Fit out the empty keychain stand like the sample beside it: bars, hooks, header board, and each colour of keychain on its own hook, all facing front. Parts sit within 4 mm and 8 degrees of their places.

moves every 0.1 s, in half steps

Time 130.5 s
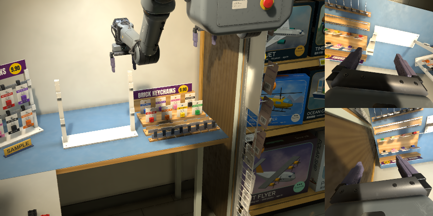C526 R554647739500600500405500469094e592602658 L452663693500600500405500469094e483613608

L500500500500500500460
R503504493504500502500 L506500487504504502460
R507508479512500503500 L514500465507510503460
R516518457519500507500 L524506438513516506460
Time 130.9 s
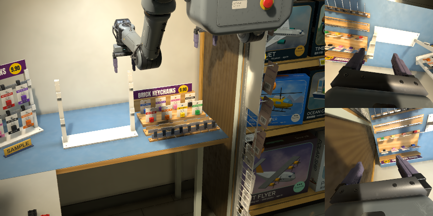C526 R555648736498600506405500469094e593606654 L454663688498600504403499474070e485616604

R520526439526500510500 L532508420516522508460
R524534423523500506500 L539518410516528508465
R529540414517500506500 L539532410513532506500
R530542415511500505500 L536548417506532505500
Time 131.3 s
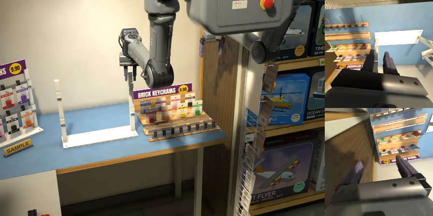C526 R560654722493598521405500469094e605621632 L461667671495599515400497492028e496626580

R530546415506500501500 L533564423501532503500
R529546414506500501500 L531576428497534501500
R530546415505500503500 L528582434493534501500
R530546415504500502500 L527586437490532502500
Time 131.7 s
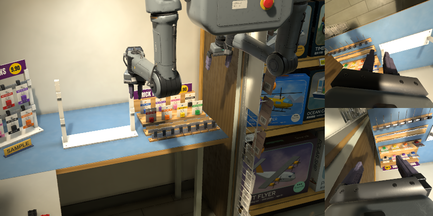C526 R567665700491596526405500469094e617627612 L469685653498599514402495521028e502628563

R529546414505500503500 L526586439491532500500
R531546413505500503500 L525586437493532501500
R531546413504500502500 L528586434493532501500
R529546414506500501500 L526584435491534500500
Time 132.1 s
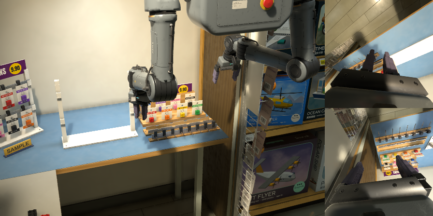C526 R574675681490595530405500469094e632626594 L474704639500600508411496545028e499627553

R529546414506500501500 L526582439491534500500
R530546415505500503500 L526582439493532501500
R529546414505500503500 L523580440493530501500
R529546412504500502500 L519566449494524499500
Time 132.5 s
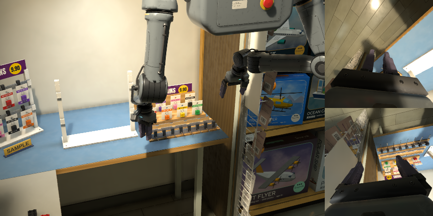C526 R580686662489593534405500469094e650619584 L480722626500600501424499565028e491625547

R532544416504500502500 L515546467496518500500
R532544416 L507526481497510501500
R535548415 L502510492500504500500
R539548416496500498500
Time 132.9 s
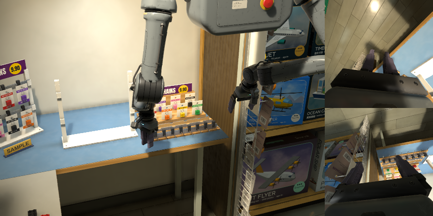C526 R588696643488593535405500469094e660611576 L481727622500600500429500570028e488625546

R545548417491500496500
R550550420485500495500
R554550421480500495500
R557550420477500492500
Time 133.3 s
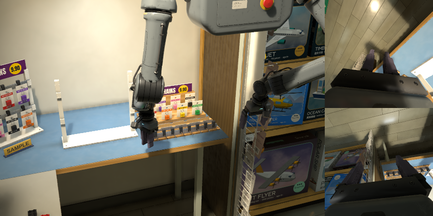C526 R599707625492597524405500469094e665605569 L481727622500600500429500570028e488625546

R558550421476500491500
R557548425475500493500
R555544428475500493500
R544536439479500493500
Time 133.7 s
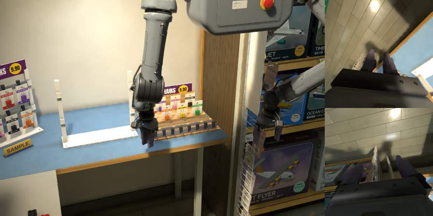C526 R612717608498600505405500469094e666602565 L481727622500600500429500570028e488625546

R531526457485500495500
R518516475
R509506491496500498500
hold
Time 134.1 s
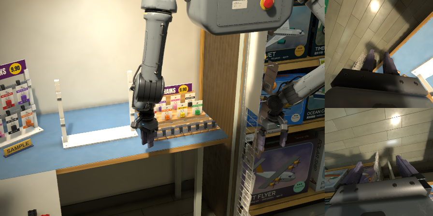C526 R615720604500600500405500469094e666601564 L481727622500600500429500570028e488625546

hold
hold
B503499496
B510497485
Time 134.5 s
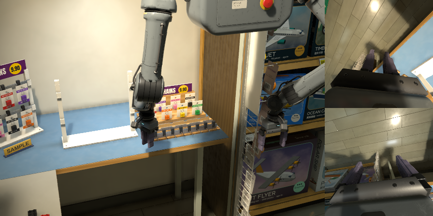C526 R615720604500600500405500470094e666601564 L482727624500600500429500571028e488625547

B520494469
B530491455
B538488444
B543485436
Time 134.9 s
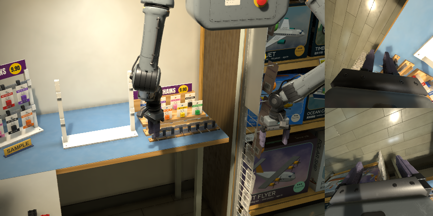C526 R619720611500600500401500484094e664601564 L490727650500600500440500580028e486625569

B546484431
B547484430
B545485432
B541486438
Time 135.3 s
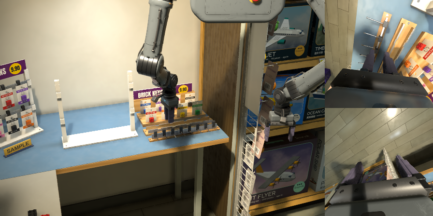C526 R627720619500600500400500505094e661601564 L509727685500600500459500591028e488625607

R500500498 B535488447
B528491459
B518494473
B508498488
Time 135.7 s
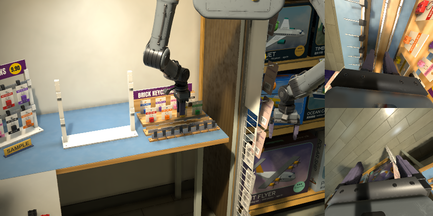C526 R633720624500600500401500516094e659601564 L523727702500600500469500595028e493625630

hold
hold
hold
hold
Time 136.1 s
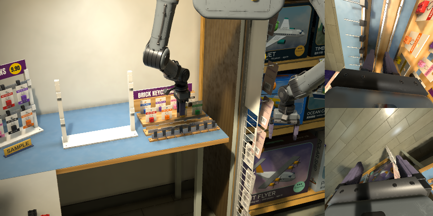C526 R632720623500600500401500516094e659601564 L522727701500600500469500595028e493625630

hold
hold
R500508500e500508500 L500508500e500508500
R500520500e500520500 L500522500e500520500
R500530500e500530500 L500530500e500532500
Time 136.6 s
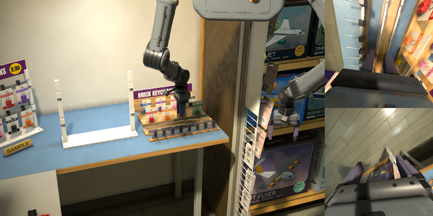C526 R632722623500600500401500516094e659603564 L522729701500600500469500595028e493627630

R500528500e500530500 L500528500e500530498
R500516500e500518500 L500516500e500518498
hold
hold
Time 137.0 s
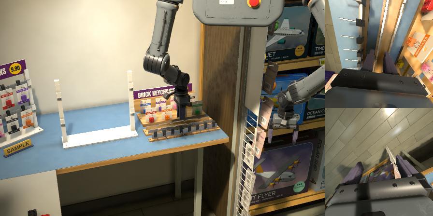C526 R632726623500600500401500516094e659608564 L522733701500600500469500595028e493631630

hold
hold
Le494500504
Le475496517
Le458492532
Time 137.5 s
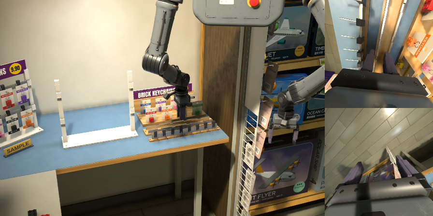C526 R632726623500600500401500516094e659608564 L522733701500600500469500595028e491631632

Le454490540
Le456488544
L502500500e458486546
Le462484550
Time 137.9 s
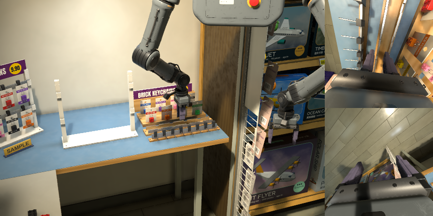C526 R632726623500600500401500516094e659608564 L522733701500600501469499595028e481628641

Le464482552
Le467480554
Le471478555
Le477476555
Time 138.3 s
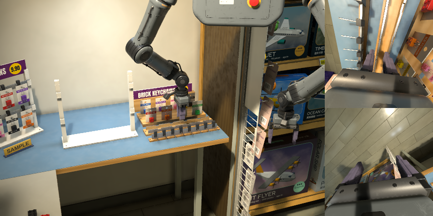C526 R632726623500600500401500516094e659608564 L522733701500600501469499595028e473624653

Le481476555
Le483476557
L498500500e488480547
Le495488524
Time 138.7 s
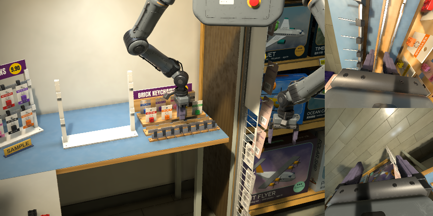C526 R632726623500600500401500516094e659608564 L522733701500600501469499595028e470619665

hold
hold
hold
E503500
E519499
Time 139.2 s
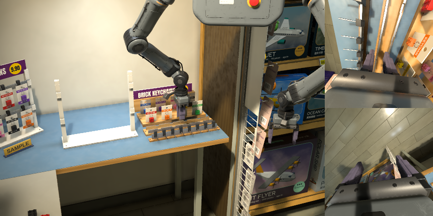C526 R632726623500600500401500516094e659607564 L522733701500600500469500595028e470618666

E548498
E582496
E611494
E630493
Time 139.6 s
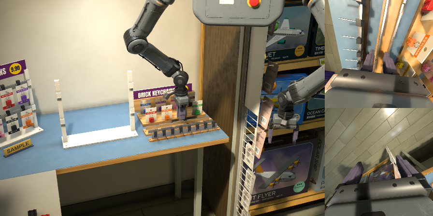C526 R632726623500600500401500516094e659607564 L522733701500600500469500595028e470618666

E637493
E628494
E606495
E572496
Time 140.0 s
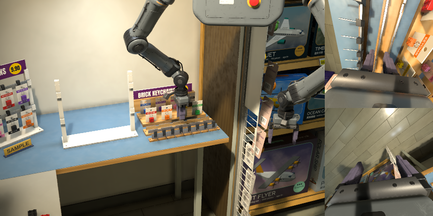C526 R632726623500600500401500516094e659607564 L522733701500600500469500595028e470618665

hold
hold
hold
hold
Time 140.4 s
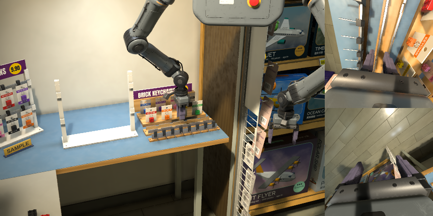C526 R632726623500600500401500516094e659607564 L522733701500600500469500595028e470618666

hold
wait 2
L500518500
L500538497
L502548496
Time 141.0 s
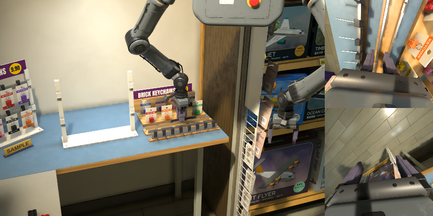C526 R632726623500600500401500516094e659607564 L522738701500600500469500595028e472620666

L502550499
L500540500
L500528500
L498514501
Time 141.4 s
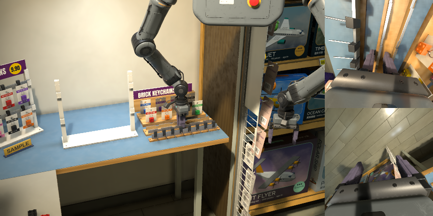C526 R632726623500600500401500516094e659607564 L522747701500600500469500595028e478623666

hold
hold
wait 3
L500502497
hold
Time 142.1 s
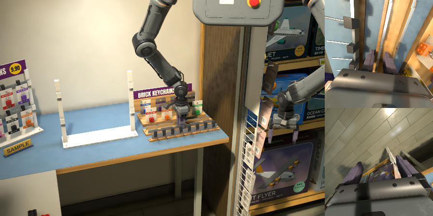C526 R632726623500600500401500516094e659607564 L522747701500600500469500595028e479623666

hold
hold
L500500500500500500472
hold
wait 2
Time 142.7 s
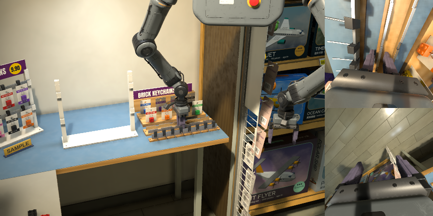C526 R632726623500600500401500516094e659607564 L522747700500600500469500595024e479623666

hold
hold
hold
hold
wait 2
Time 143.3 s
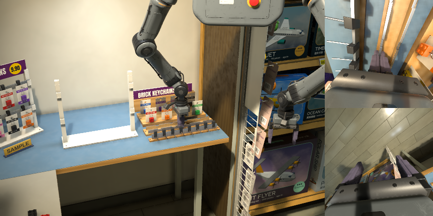C526 R632726623500600500401500516094e659607564 L522747701500600500469500595006e479623666

L500478500
L496456495
L481448474
L463448453
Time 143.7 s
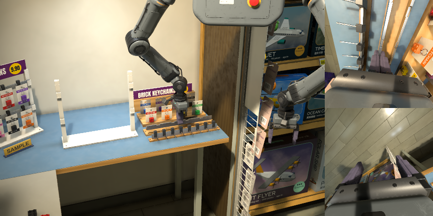C526 R632726623500600500401500516094e659607564 L519738697500600500469500595006e472620664

L447450437
L439452436
L427458444
L417462454
